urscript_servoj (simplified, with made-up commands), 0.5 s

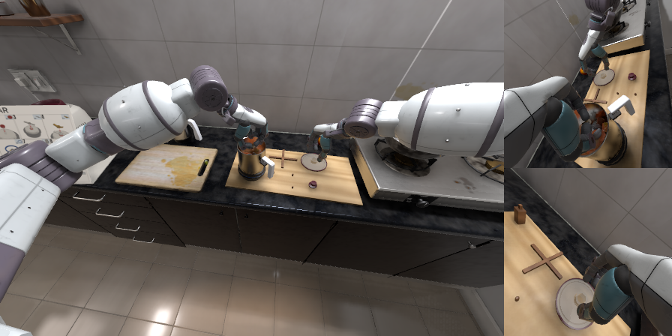R joints 130 47 -120 104 63 -41 53, 784 -164 75, 0 0 -100, 94 35 0, 46, tips 21 25 153, 34 91 154, 9 91 155. L joints 90 48 -59 117 69 -71 14, 680 93 157, 0 0 -100, -68 74 0, 0, tips 24 -43 133, 27 -69 136, 9 -54 84. Torso joints 443. Base. Head 10 47. Camera 213 13 548, 67 12 -73, 17 -99 0
right: servoj([2.2670, 0.8169, -2.0890, 1.8234, 1.1053, -0.7137, 0.9227])
right: rq_move(157)
right: set_thumb([0.021, 0.025, 0.153])
right: set_index([0.034, 0.091, 0.154])
right: set_middle([0.009, 0.091, 0.155])
left: servoj([1.5673, 0.8462, -1.0233, 2.0337, 1.2098, -1.2339, 0.2494])
left: rq_move(255)
left: set_thumb([0.024, -0.043, 0.133])
left: set_index([0.027, -0.069, 0.136])
left: set_middle([0.009, -0.054, 0.084])
set_torso([0.443])
set_base([0.000, 0.000, 0.0000])
set_head([0.1730, 0.8181])

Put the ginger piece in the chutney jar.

right: servoj([2.2372, 0.8141, -2.0861, 1.8114, 1.0767, -0.7012, 0.9334])
right: rq_move(155)
left: servoj([1.5676, 0.8476, -1.0218, 2.0325, 1.2121, -1.2337, 0.2469])
left: set_thumb([0.024, -0.042, 0.133])
left: set_index([0.027, -0.070, 0.136])
left: set_middle([0.009, -0.054, 0.085])
set_base([0.000, 0.000, 0.0004])
